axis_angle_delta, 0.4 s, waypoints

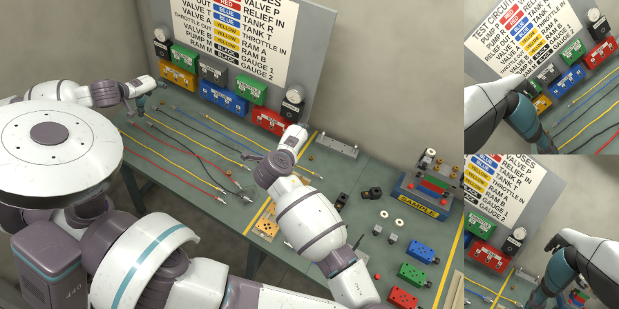R 661 -242 1127, 51 0 -86, 86 -1 51, 85, tips 21 -14 152, 22 129 153, 8 54 93. L 604 335 1058, 34 11 -93, -94 10 -33, 85, tips 21 14 152, 22 -129 153, 8 -54 93. Base. Camera -71 -464 2067, 50 32 -80, 56 -83 2

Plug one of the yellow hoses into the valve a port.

right position: 0.0 0.0 0.1; rotation: 0.38 -0.85 0.36 0.1; gripper: 8.6; thumb: 0.0 0.0 0.0; index: 0.0 0.0 0.0; middle: 0.0 0.0 0.0
left position: 1.5 -9.8 -3.4; rotation: -0.62 -0.77 0.17 13.4; gripper: 8.5; thumb: 0.0 0.0 0.0; index: 0.1 0.0 0.0; middle: 0.0 0.0 0.0
base: 0.0 0.0 0.0
